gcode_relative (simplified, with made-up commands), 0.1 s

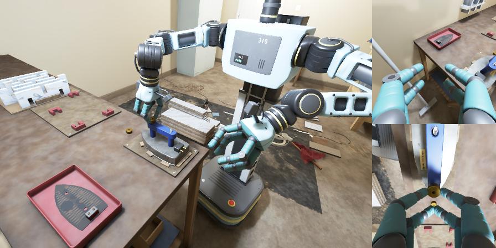R 549 -135 126, 3 -12 -99, 98 22 0, 19, tips 19 -18 130, 19 18 131, -19 5 126, -19 -5 126. L 564 200 179, 72 -39 -57, -48 -88 0, 39, tips 19 28 131, 19 -28 131, -19 -28 131, -19 28 131. Base. Camera 866 359 491, -60 -57 -57, -71 70 5

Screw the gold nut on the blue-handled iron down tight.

T1 G91 G1 X-3.8 Y0.9 Z0.0 A-0.1 B0.1 C-11.4 S3.7
T1 M100 (index) 0.0 -1.1 -1.0
T1 M100 (middle) 0.0 -0.9 -0.9
T1 M100 (ring) 0.0 0.9 -0.9
T2 G91 G1 X0.0 Y0.0 Z0.0 A0.0 B0.0 C0.0 S39.3
